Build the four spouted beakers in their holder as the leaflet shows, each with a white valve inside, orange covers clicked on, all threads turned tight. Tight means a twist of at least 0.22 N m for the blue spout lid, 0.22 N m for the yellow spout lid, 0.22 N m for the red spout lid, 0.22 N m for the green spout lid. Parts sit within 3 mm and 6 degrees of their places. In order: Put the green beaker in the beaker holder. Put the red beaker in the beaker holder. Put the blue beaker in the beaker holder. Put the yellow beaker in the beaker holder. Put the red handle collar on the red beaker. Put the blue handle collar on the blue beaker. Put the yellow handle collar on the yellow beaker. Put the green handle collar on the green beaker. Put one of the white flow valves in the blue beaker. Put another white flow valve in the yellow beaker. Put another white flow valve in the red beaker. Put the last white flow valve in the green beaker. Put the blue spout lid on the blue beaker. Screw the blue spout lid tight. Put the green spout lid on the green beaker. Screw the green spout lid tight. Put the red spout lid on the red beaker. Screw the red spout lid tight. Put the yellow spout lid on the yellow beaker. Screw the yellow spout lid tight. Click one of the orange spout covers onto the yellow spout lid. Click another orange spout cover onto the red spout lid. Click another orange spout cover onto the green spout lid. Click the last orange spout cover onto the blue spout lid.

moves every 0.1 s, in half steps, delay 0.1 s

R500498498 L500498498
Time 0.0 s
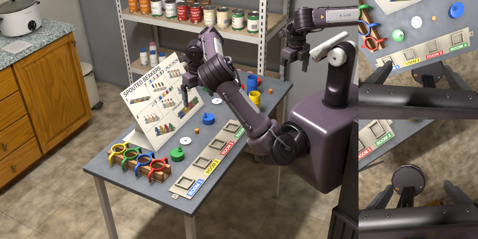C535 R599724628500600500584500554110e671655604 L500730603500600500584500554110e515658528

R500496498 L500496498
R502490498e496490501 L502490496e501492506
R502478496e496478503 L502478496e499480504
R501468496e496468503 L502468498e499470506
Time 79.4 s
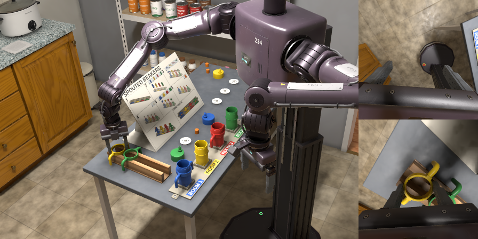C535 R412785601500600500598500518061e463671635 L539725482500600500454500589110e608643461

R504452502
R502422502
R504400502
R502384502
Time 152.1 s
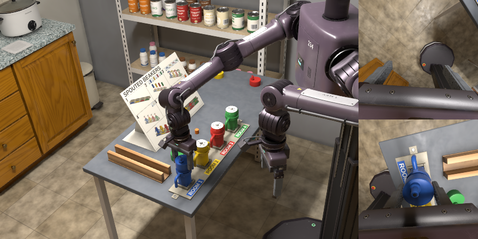C535 R482771555500600500438500578058e532686607 L549725480500600500488500599110e606644437

R504498502498606500500
R504498502498590500500
R504498502498566500500
R506498503498536500500
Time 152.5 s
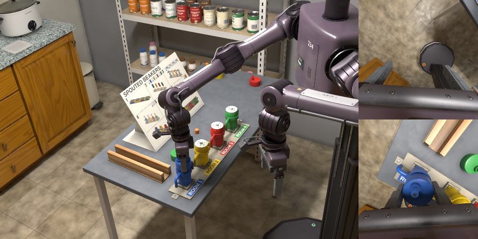C535 R481771555500600500500500600058e533688606 L549725480500600500488500599110e606644437

hold
hold
R504498501500500500511
hold
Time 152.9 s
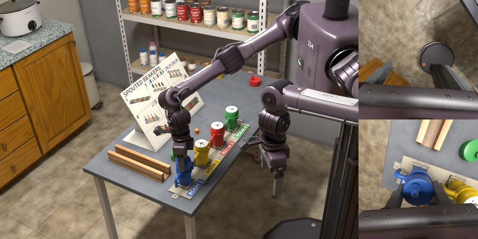C535 R482771555500600500516500599058e533689607 L549725480500600500488500599110e606644437

hold
R504498502
hold
hold
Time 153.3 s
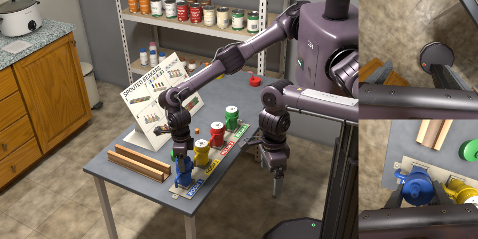C535 R482771555500600500516500599069e533689606 L549725480500600500488500599110e606644437

R503498504498494500500
R503498504500468500500
R503498504500440500500
R504498502500412500500
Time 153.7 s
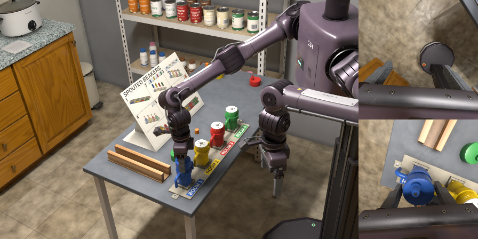C535 R482771555500600500499500600069e533688607 L549725480500600500488500599110e606644437

R504498502500394500500
R502496502500388500500
R502496502500386500500
R504498502500386500500
